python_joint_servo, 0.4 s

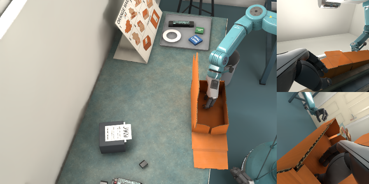R joints 98 32 -101 96 101 -37 -48, 527 -30 818, 26 7 -96, -15 99 3, 31, tips 14 23 124, 21 69 125, 4 68 124. L joints -6 3 32 81 138 -91 -117, 367 274 763, 75 -65 -8, -6 6 -100, 15, tips 15 -31 125, 21 -62 125, 4 -62 125. Torso joints 204. Base. Camera 577 889 2114, 18 -57 -80, -97 -23 -5
right.servo_j([1.707, 0.563, -1.765, 1.676, 1.757, -0.653, -0.846])
right.gripper.move(0.031)
right.move_thumb(0.014, 0.023, 0.124)
right.move_index(0.021, 0.069, 0.125)
right.move_middle(0.004, 0.068, 0.124)
left.servo_j([-0.100, 0.056, 0.552, 1.413, 2.415, -1.586, -2.040])
left.gripper.move(0.015)
left.move_thumb(0.015, -0.031, 0.125)
left.move_index(0.021, -0.062, 0.125)
left.move_middle(0.004, -0.062, 0.125)
torso.move(0.204)
base.move(0.000, 0.000, 0.000)

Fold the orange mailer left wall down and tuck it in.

right.servo_j([1.673, 0.557, -1.765, 1.648, 1.772, -0.648, -0.891])
right.gripper.move(0.015)
right.move_thumb(0.015, 0.026, 0.124)
right.move_index(0.021, 0.067, 0.125)
right.move_middle(0.004, 0.068, 0.125)
left.servo_j([0.065, 0.100, 0.528, 1.263, 2.368, -1.593, -2.097])
left.move_thumb(0.015, -0.032, 0.125)
left.move_middle(0.004, -0.061, 0.124)
torso.move(0.203)
